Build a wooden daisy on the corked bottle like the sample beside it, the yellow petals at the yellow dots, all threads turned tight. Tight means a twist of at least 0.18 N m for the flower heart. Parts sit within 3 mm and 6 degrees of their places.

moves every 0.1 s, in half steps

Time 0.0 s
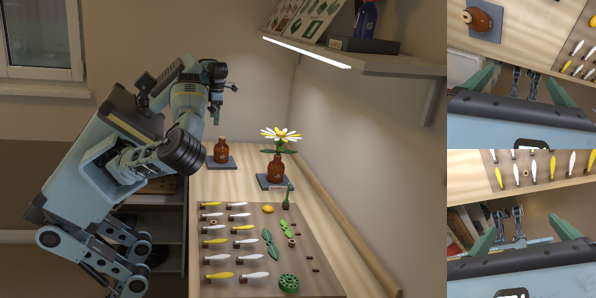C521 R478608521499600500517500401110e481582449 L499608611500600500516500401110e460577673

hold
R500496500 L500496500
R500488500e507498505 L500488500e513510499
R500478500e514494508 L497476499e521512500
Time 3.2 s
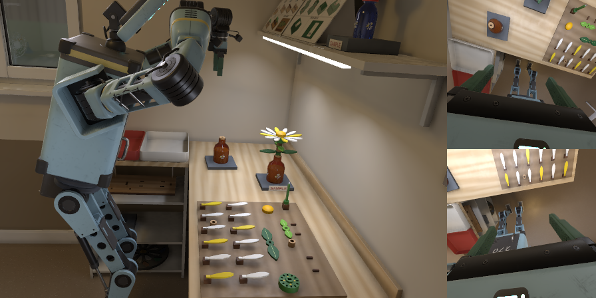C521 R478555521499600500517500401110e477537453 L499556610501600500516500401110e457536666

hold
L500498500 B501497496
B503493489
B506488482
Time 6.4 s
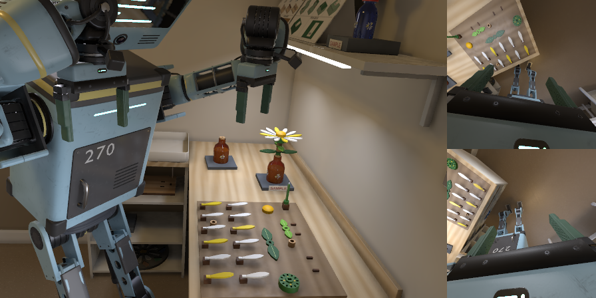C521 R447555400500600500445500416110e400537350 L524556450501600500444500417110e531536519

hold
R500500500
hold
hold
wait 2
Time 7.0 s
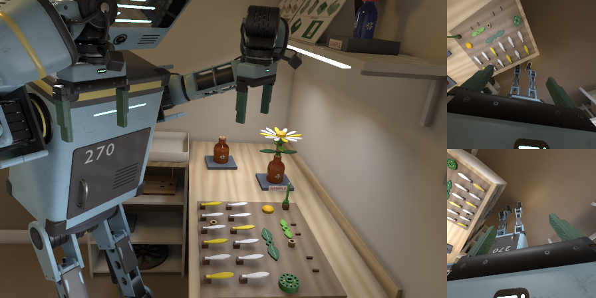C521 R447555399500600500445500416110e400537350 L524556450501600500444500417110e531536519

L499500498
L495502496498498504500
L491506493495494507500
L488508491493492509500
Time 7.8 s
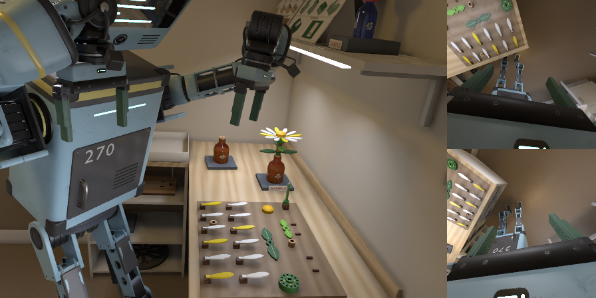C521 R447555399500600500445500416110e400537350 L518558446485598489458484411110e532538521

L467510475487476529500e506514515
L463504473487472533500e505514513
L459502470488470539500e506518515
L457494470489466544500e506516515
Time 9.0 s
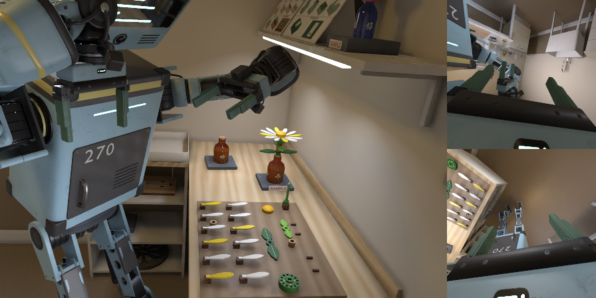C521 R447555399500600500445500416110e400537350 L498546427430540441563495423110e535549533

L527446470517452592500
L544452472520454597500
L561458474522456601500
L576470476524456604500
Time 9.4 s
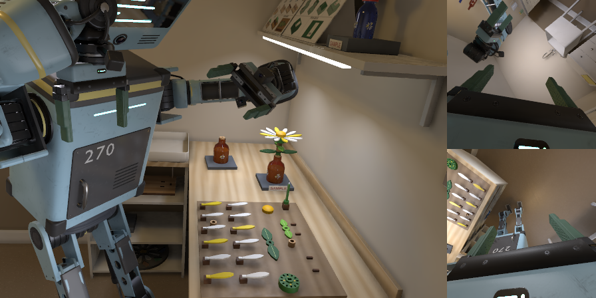C521 R447555399500600500445500416110e400537350 L508535420442499418563563455110e536555538

L591484481523458607500
L604500488523458610500
L613518494522458612500
L616538504522458612500
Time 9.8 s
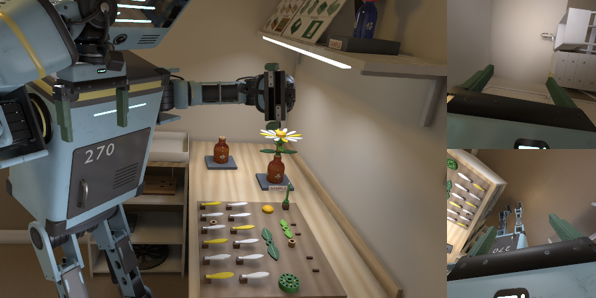C521 R447555399500600500445500416110e400537350 L531536417479483404503598482110e536560545

L616558513519460612500
L613576522516458611500
L604596532515456609500
L593610543516454606500e492516530
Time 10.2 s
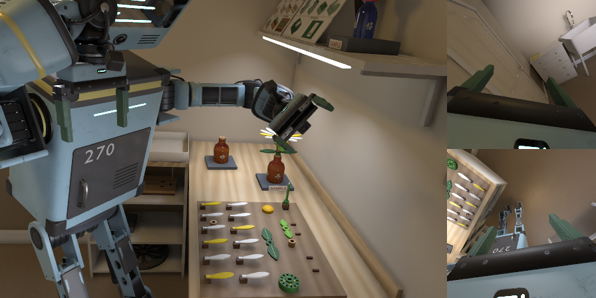C521 R447555399500600500445500416110e400537350 L554554422520497402433572483110e535564552

L581620555514452603500e492510530
L566630565514448599500e491512528
L550636573513448594500e490514527
L530632580514448587500e490510527
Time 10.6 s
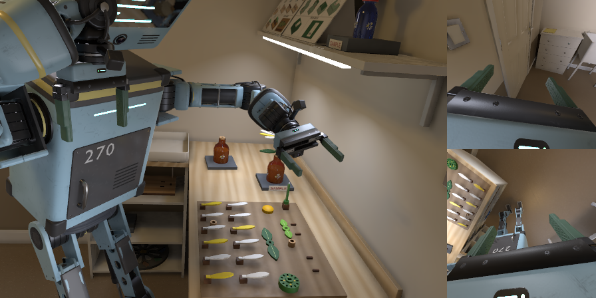C521 R447555399500600500445500416110e400537350 L568581436545531416411515458110e533567558

L516640590518446582500e490512527
L500634595519446577500e491512524
L485622597521448571500e489508525
L470612599524450565500
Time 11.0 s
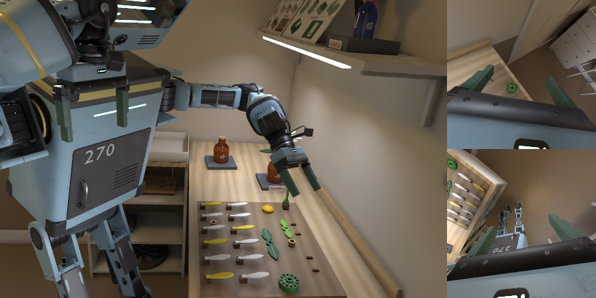C521 R447555399500600500445500416110e400537350 L567609456544568442436479426110e530570564

L460598598525452559500
L453588595525454555500
L450572589526458548500
L447560584524462541500
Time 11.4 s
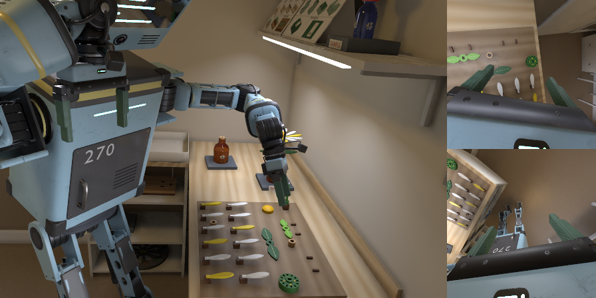C521 R447555399500600500445500416110e400537350 L557627476528591470473477406110e528571569

L447548575524466537500
L449538567524470532500
L454530560521474527500
L459522552519478524500
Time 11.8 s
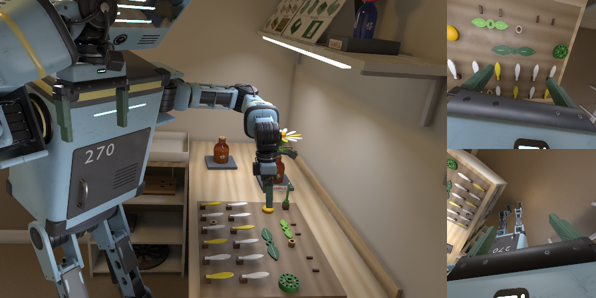C521 R447555399500600500445500416110e400537350 L547635490511599489498489401110e526573572

L464516545517482520500
L472512535514486515500
L478508527511490510500
L484504516507494508500
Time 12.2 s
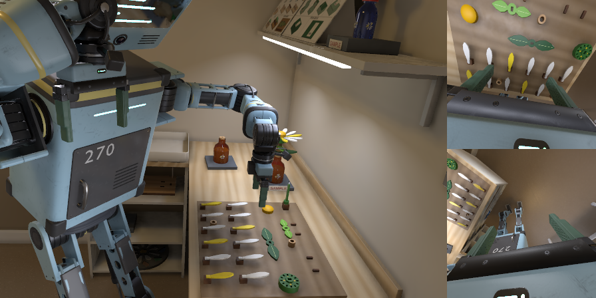C521 R447555399500600500445500416110e400537350 L542637497502600498508498400110e525573574

L492502507
L499500503501498502500
hold
hold
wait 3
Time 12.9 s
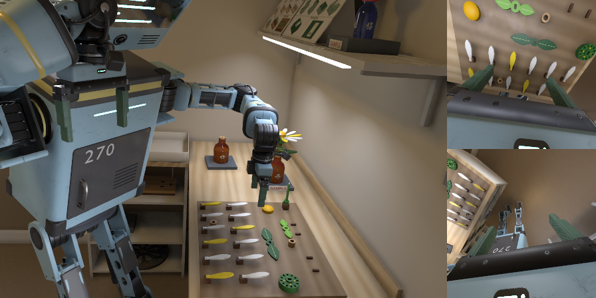C521 R447555399500600500445500416110e400537350 L541637498500600500510500400110e525573574

L506502515500500500460
L516504532500500500460
L531506561500500500460
L542508584500500500460
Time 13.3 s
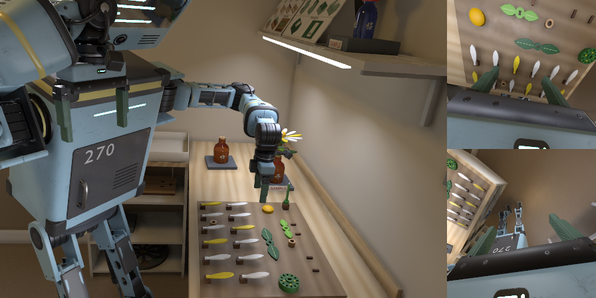C521 R447555399500600500445500416110e400537350 L545638505500600500510500400082e522572579

L549510599500500500460
L550512605500500500469
L552510604
L552512604
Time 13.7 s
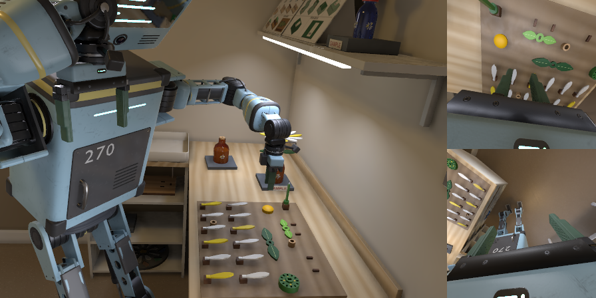C521 R447555399500600500445500416110e400537350 L556641527500600500510500400036e513570590

L555516602
L555526598
L554544580502502499500
L551562558
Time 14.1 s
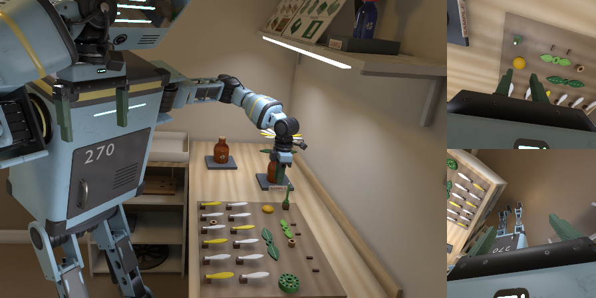C521 R447555399500600500445500416110e400537350 L568646547500600500510500400036e510569593

L540562532
L527550514e522510478
L514532504
L508514498
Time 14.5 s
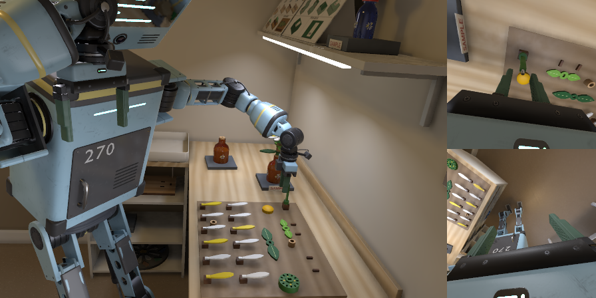C521 R447555399500600500445500416110e400537350 L574657552500600501509501400036e514572589

L500508500
hold
hold
hold
hold
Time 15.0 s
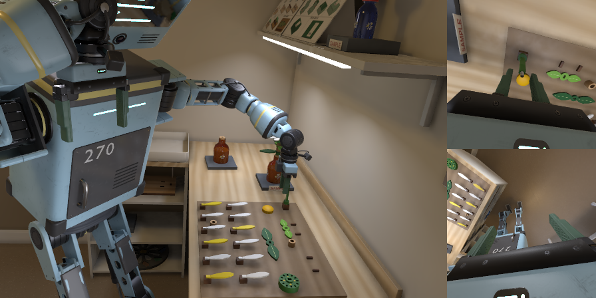C521 R447555399500600500445500416110e400537350 L574658551501600501509501400036e514572589

L508512502
L516524504
L519536505498500501500
L522538506
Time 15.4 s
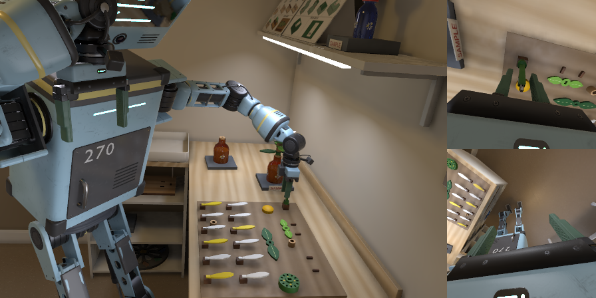C521 R447555399500600500445500416110e400537350 L578664552500600500509500400036e516574586

L518530503
L510520501
hold
hold
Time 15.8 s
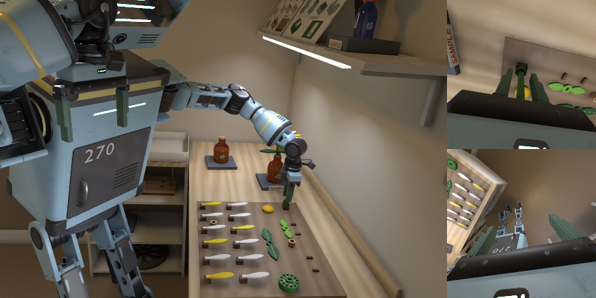C521 R447555399500600500445500416110e400537350 L580667552500600500509500400036e518577583

hold
L500500500500500500464
hold
hold
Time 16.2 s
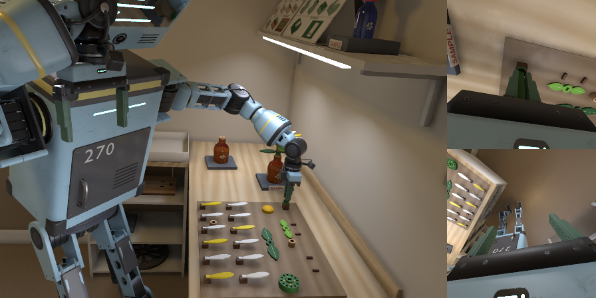C521 R447555399500600500445500416110e400537350 L580667552500600500509500400014e518577583

hold
hold
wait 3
L500484500
L500466500
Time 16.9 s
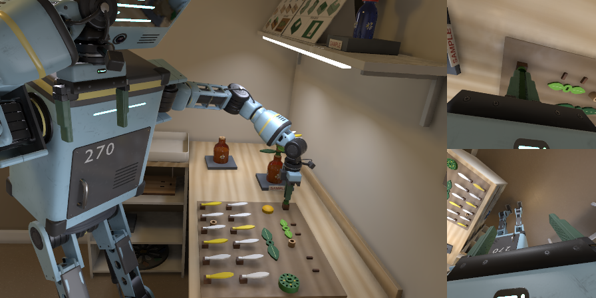C521 R447555399500600500445500416110e400537350 L580666552500600500509500400010e518576584

L501448502
L496436505
L479420519500498500500
L461406537
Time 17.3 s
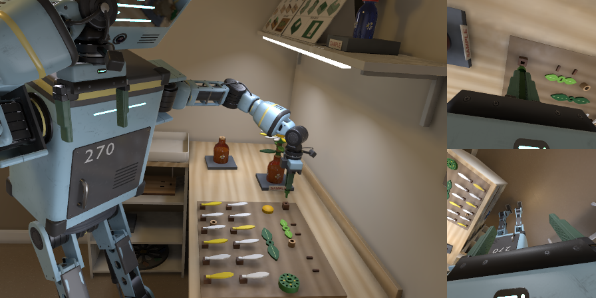C521 R447555399500600500445500416110e400537350 L578652554501600500509500400010e514571589

L448404554
L441412565501498502500
L435422575e418476557
L435432582499498503500e412482552
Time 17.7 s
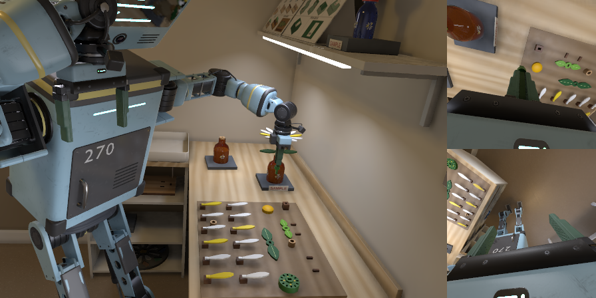C521 R447555399500600500445500416110e400537350 L566633568501600500511500401010e498564602

L433444591e411488545
L434452597500498500500e407482539
L434464601500498500500e407482531
L434472606501498502500e414486523
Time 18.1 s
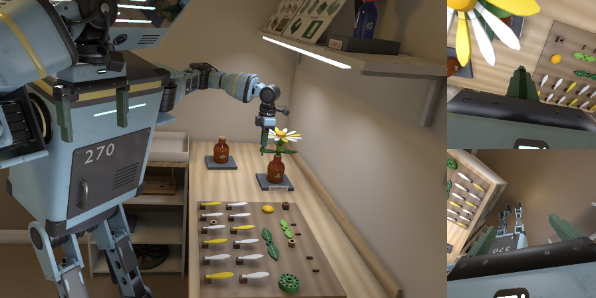C521 R447556399499600501445500416110e400538350 L552623589500600500512500401010e478561611

L439478605e418488518
L436488609501498502500e424492512
L437494611e431494508
L439500610500498500500e440498505
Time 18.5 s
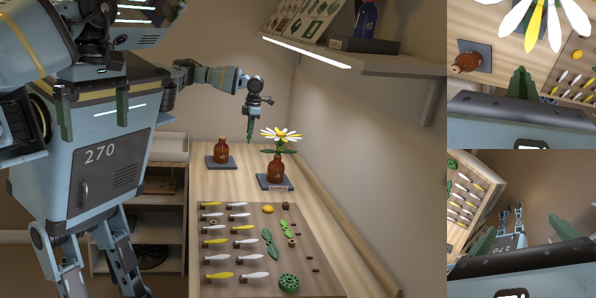C521 R447555399500600500445500416110e400538350 L539620612500600500513500401010e462559614

L442502611e448500503
L442508611500498500500e459502501
L443512612e472504500
L446514610500498500500e481508499
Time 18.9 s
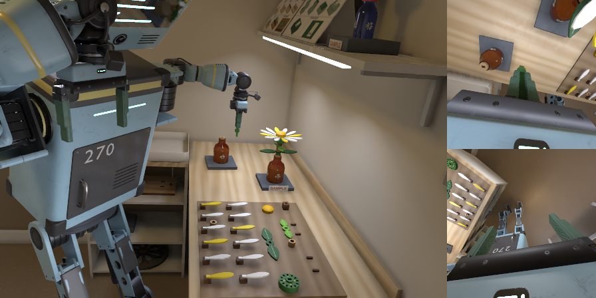C521 R447555399500600500445500416110e400537350 L527621636500600500514500401010e453560615

L449518607e493512500
L453520597
L462524578503498501500
L474526555
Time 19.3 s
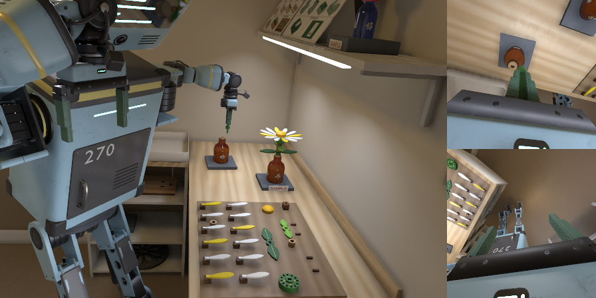C521 R447555399500600500445500416110e400537350 L517626657500600500516500401010e452562615

L488520528
L499512510500500500500
hold
hold
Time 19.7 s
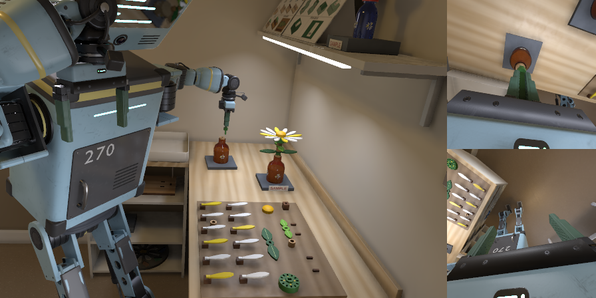C521 R447555399500600500445500416110e400537350 L515629661500600500516500401010e454564615

hold
hold
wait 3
L492508498
L482514497
